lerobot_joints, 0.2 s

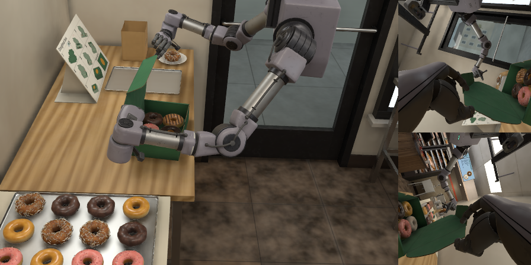R joints 32 29 68 117 -98 -113, 555 -243 1081, 39 78 -49, -43 62 65, 19, tips 15 22 124, 23 70 125, 5 43 74, -11 40 66, -27 38 59. L joints 29 31 70 119 -96 -113, 549 253 1081, 41 -77 -49, 41 64 -65, 20, tips 15 -23 124, 23 -71 125, 5 -44 74, -11 -40 66, -27 -37 59. Torso joints 559. Base. Camera 219 1504 1922, 6 -82 -57, -99 -11 5
{"right_j1.pos": 31.8, "right_j2.pos": 29.0, "right_j3.pos": 67.8, "right_j4.pos": 116.7, "right_j5.pos": -97.8, "right_j6.pos": -113.1, "right_grip.pos": 20, "right_thumb_x.pos": 15.3, "right_thumb_y.pos": 22.4, "right_thumb_z.pos": 124.0, "right_index_x.pos": 22.6, "right_index_y.pos": 70.5, "right_index_z.pos": 125.2, "right_middle_x.pos": 5.0, "right_middle_y.pos": 43.2, "right_middle_z.pos": 74.1, "right_ring_x.pos": -11.3, "right_ring_y.pos": 40.2, "right_ring_z.pos": 66.0, "right_little_x.pos": -27.0, "right_little_y.pos": 37.5, "right_little_z.pos": 59.5, "left_j1.pos": 29.5, "left_j2.pos": 31.1, "left_j3.pos": 70.2, "left_j4.pos": 118.6, "left_j5.pos": -95.8, "left_j6.pos": -113.0, "left_grip.pos": 20, "left_thumb_x.pos": 14.6, "left_thumb_y.pos": -22.7, "left_thumb_z.pos": 124.0, "left_index_x.pos": 22.6, "left_index_y.pos": -70.7, "left_index_z.pos": 125.3, "left_middle_x.pos": 5.0, "left_middle_y.pos": -43.8, "left_middle_z.pos": 74.1, "left_ring_x.pos": -11.3, "left_ring_y.pos": -40.3, "left_ring_z.pos": 66.0, "left_little_x.pos": -27.0, "left_little_y.pos": -37.4, "left_little_z.pos": 59.2, "t1.pos": 559.1, "forward.pos": 0.0, "left.pos": 0.0, "turn_left.pos": 0.0}

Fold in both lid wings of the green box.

{"right_j1.pos": 31.8, "right_j2.pos": 28.9, "right_j3.pos": 68.2, "right_j4.pos": 114.8, "right_j5.pos": -97.9, "right_j6.pos": -118.5, "right_grip.pos": 22, "right_thumb_x.pos": 15.2, "right_thumb_y.pos": 21.1, "right_thumb_z.pos": 124.0, "right_index_x.pos": 22.6, "right_index_y.pos": 71.5, "right_index_z.pos": 125.2, "right_middle_x.pos": 5.0, "right_middle_y.pos": 43.2, "right_middle_z.pos": 74.2, "right_ring_x.pos": -11.3, "right_ring_y.pos": 40.2, "right_ring_z.pos": 66.2, "right_little_x.pos": -27.3, "right_little_y.pos": 37.6, "right_little_z.pos": 59.1, "left_j1.pos": 30.0, "left_j2.pos": 30.7, "left_j3.pos": 70.0, "left_j4.pos": 116.9, "left_j5.pos": -96.5, "left_j6.pos": -118.6, "left_grip.pos": 21, "left_thumb_x.pos": 14.7, "left_thumb_y.pos": -22.4, "left_thumb_z.pos": 124.0, "left_index_x.pos": 22.2, "left_index_y.pos": -71.1, "left_index_z.pos": 125.4, "left_middle_x.pos": 5.0, "left_middle_y.pos": -43.8, "left_middle_z.pos": 74.3, "left_ring_x.pos": -11.4, "left_ring_y.pos": -40.5, "left_ring_z.pos": 65.5, "left_little_x.pos": -27.2, "left_little_y.pos": -37.2, "left_little_z.pos": 59.1, "t1.pos": 559.1, "forward.pos": -0.1, "left.pos": 0.2, "turn_left.pos": 0.0}
